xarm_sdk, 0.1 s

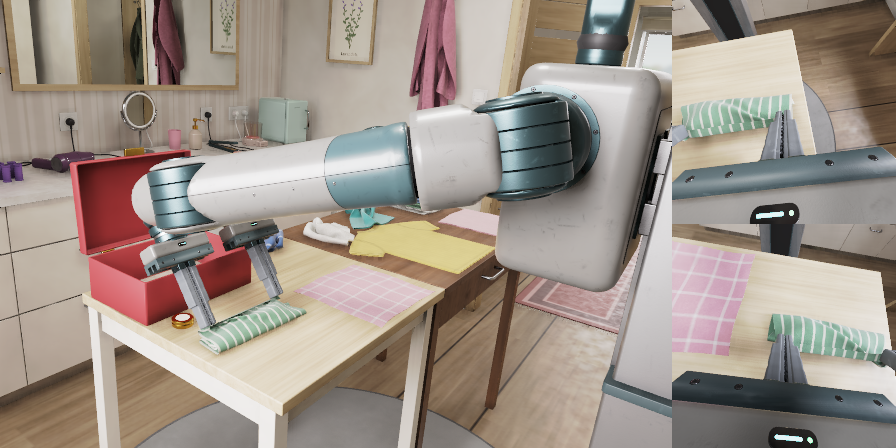R 595 69 44, -58 1 -81, 1 100 1, 2. L 597 259 44, -58 1 -82, 1 100 0, 2. Base. Camera -111 859 534, 55 -78 -30, -80 -59 7
right.set_servo_cartesian([594.8, 68.8, 43.7, 179.5, -35.4, 179.9])
right.set_gripper_position(11)
left.set_servo_cartesian([596.6, 259.3, 44.2, 180.0, -35.2, 179.5])
left.set_gripper_position(12)
base.move(0.0, 0.0, 0.0)

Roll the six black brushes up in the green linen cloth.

right.set_servo_cartesian([595.6, 69.1, 42.3, 179.7, -35.3, 179.8])
right.set_gripper_position(0)
left.set_servo_cartesian([596.7, 259.7, 43.1, 179.8, -35.2, 179.6])
left.set_gripper_position(0)
base.move(0.2, -0.1, 0.0)
